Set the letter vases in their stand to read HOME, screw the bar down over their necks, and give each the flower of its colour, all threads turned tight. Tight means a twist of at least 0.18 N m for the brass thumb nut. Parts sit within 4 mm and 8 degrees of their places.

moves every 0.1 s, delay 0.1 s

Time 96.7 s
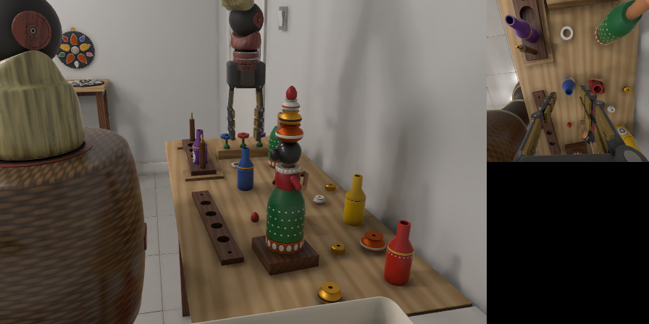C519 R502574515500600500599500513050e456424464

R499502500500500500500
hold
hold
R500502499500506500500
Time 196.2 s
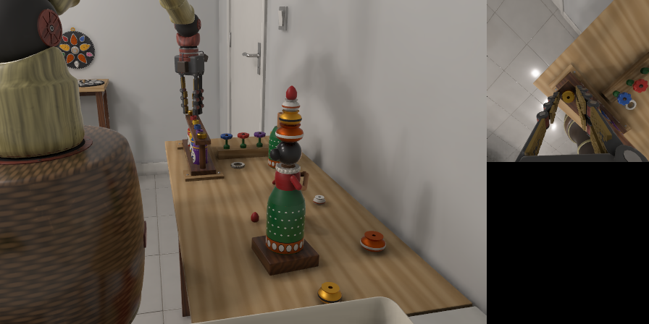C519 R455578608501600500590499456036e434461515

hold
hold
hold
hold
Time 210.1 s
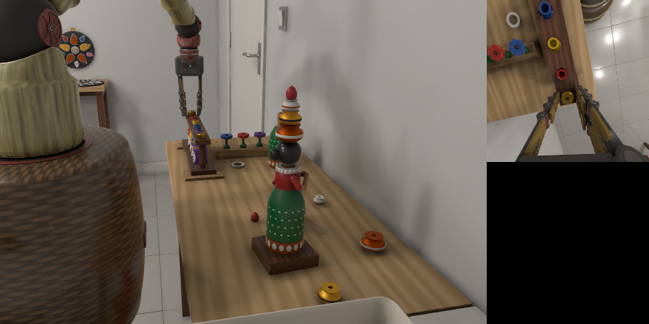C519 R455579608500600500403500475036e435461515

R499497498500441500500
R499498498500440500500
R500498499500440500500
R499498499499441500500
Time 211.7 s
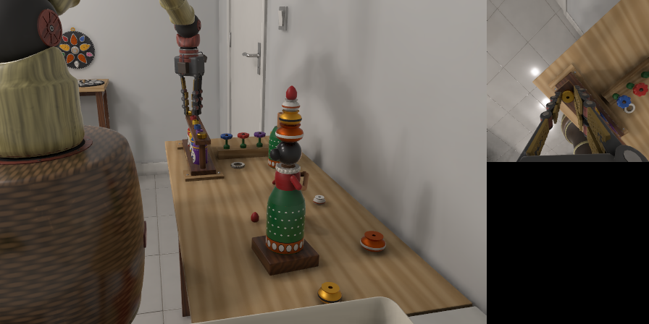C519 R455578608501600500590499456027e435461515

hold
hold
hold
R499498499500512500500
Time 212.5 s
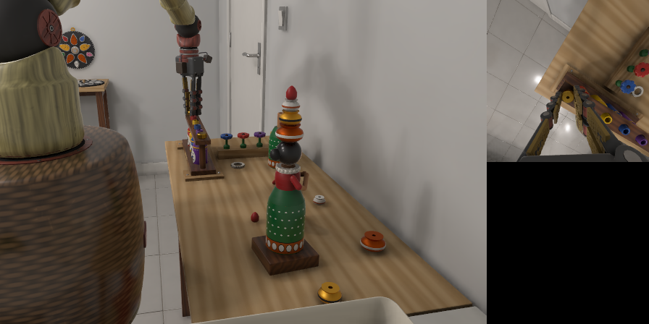C519 R455578608500600500560500420026e435461515

R500498498501559500500
R500498498501560499500
R499498498501560499500
R499498498501559500500
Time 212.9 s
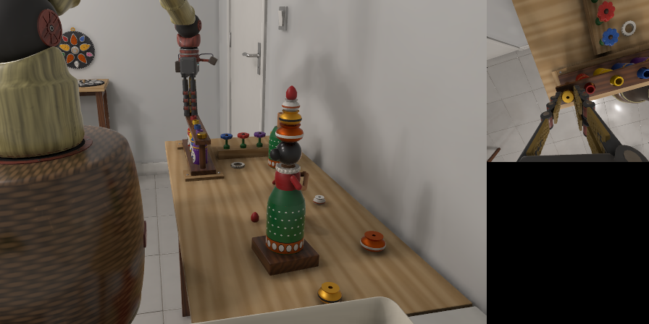C519 R455578608500600500475500403026e435461515

R499498498501559500500
R499498498501560500500
R499499498501560499500
R499499498501559499500
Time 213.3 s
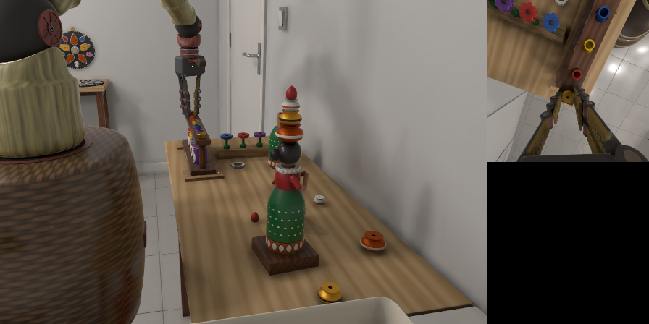C519 R455578608500600500409500459026e435461515

R499499498501559499500
R499499498501560499500
R499499498501560499500
R499499498500559499500
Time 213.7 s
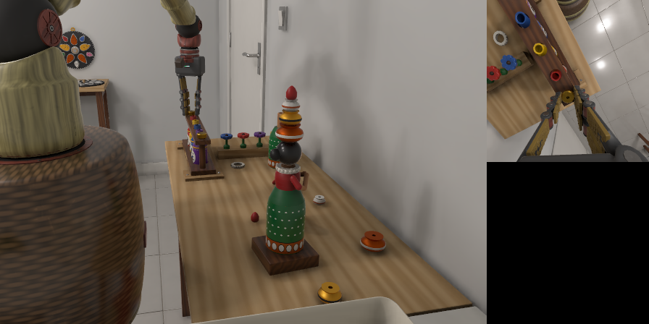C519 R455578608500600500411500546026e435461515

R499499498500559500500
R499499498500560500500
R499499498500560499500
R498499498500559499500
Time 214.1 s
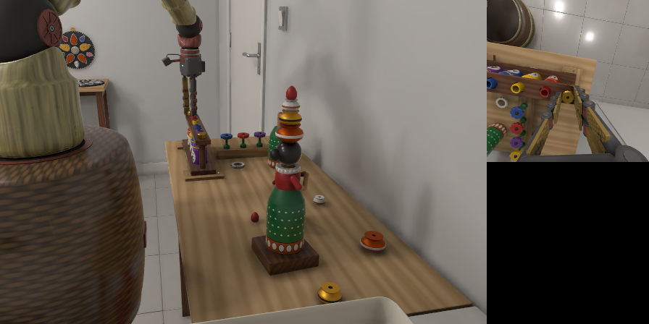C519 R455578608500600500481499598026e435461515

R498499498500559499500
R498499498500559499500
R499499498501559500500
R499499498501560500500
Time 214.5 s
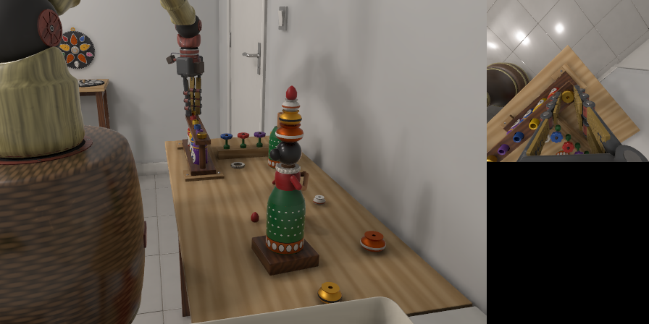C519 R455578608500600500564500577026e435461515

R499499499501558499500
R499499499500547499500
R499499499500534499510
R499499499501518499500
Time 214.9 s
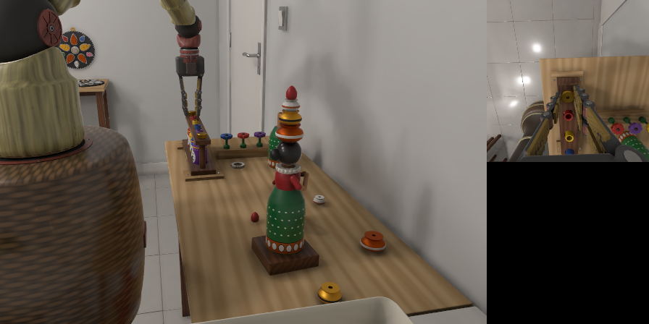C519 R455578608500600500599500510026e435461515

hold
hold
R499498499500500500500
hold
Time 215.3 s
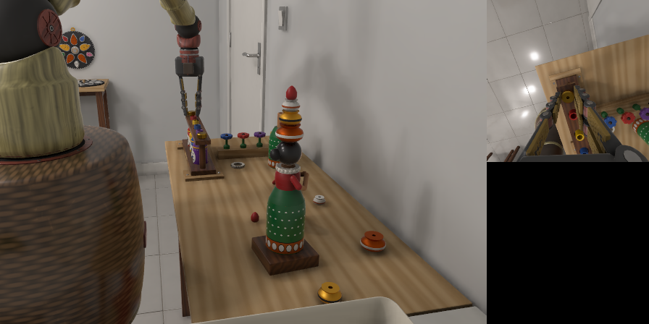C519 R455579608500600500600500500033e435461515

hold
hold
R499498498500488499500
R499498498500475500500
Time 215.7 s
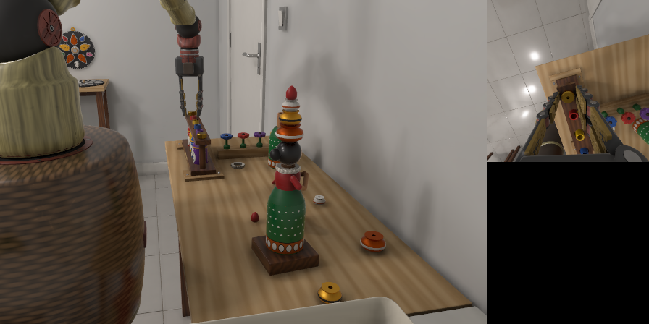C519 R455578608500600500600500502036e435461515

R499498499500462500500
R500498499500451500500
R499498498500446500500
R499498498500445500500
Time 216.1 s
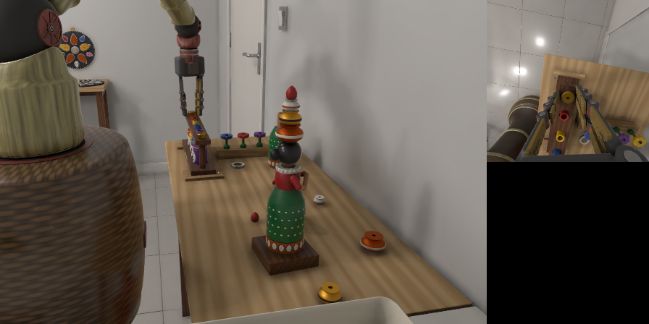C519 R455579608500600500580499560036e435461515

R499498498500445500500
R499498498499446500500
R500498499499446500500
R500498499500445500500
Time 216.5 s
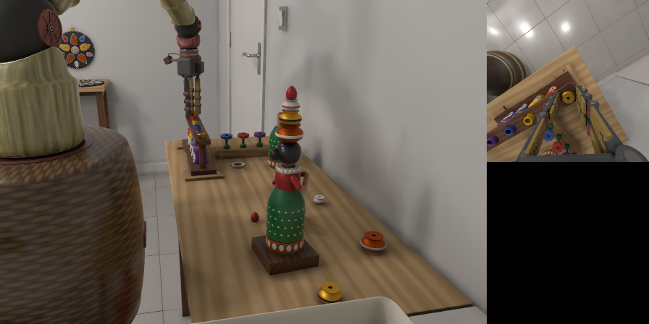C519 R455578608500600500510500599036e435461515

R499498498500445500500
R499497498500445500500
R499498498499446500500
R500499499499446500500
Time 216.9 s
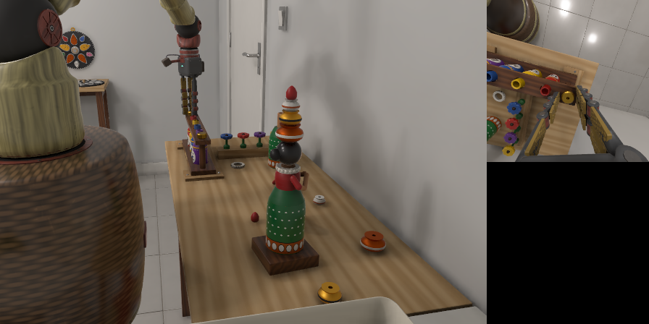C519 R455578608500600501433500574036e435461515

R499499499500445500500
R499497499500445500500
R499497498499445500500
R499498498499447500500
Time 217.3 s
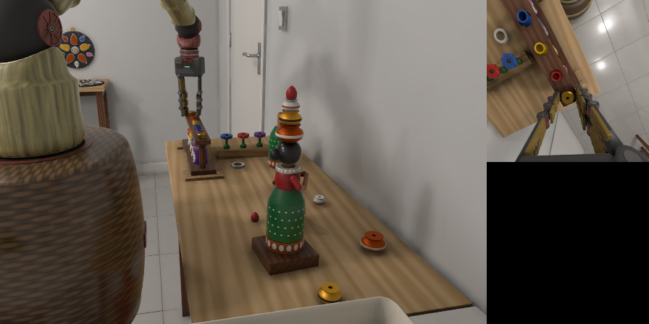C519 R455578608500600500400500501036e435461515

R499498499500457500500
R500497499500469500464
R500498499500484500500
R499498499500495500500
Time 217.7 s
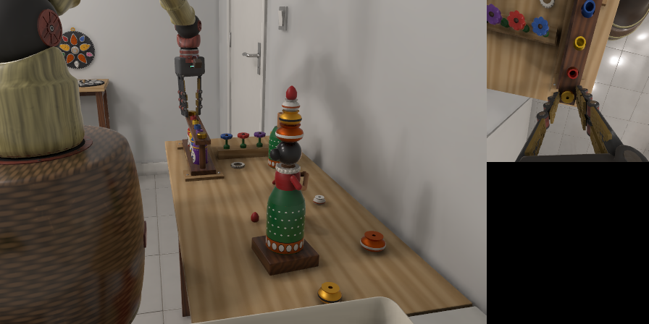C519 R455579608500600500415500447036e435461515

hold
hold
hold
hold
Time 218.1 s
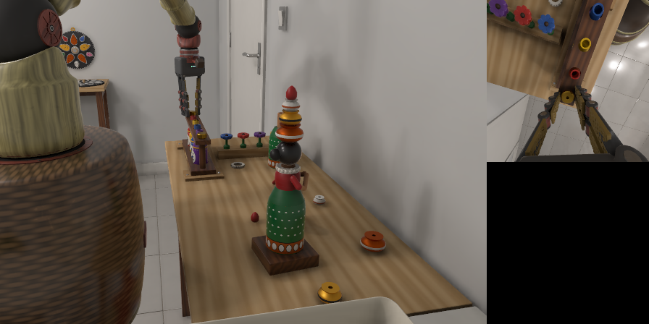C519 R455579608500600500416500445028e435461515

hold
hold
hold
hold
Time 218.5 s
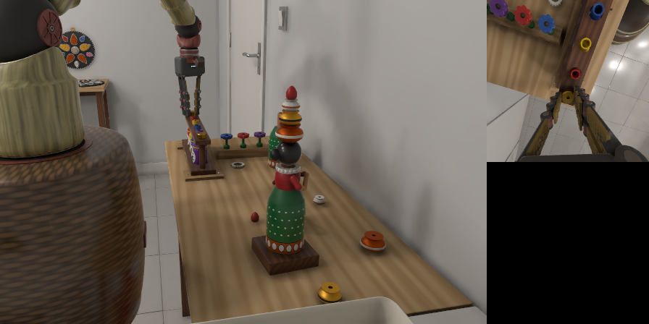C519 R455579608500600500416500445026e435461515

hold
R499498498501509500500
R499498498501520500500
R499498498500531500500
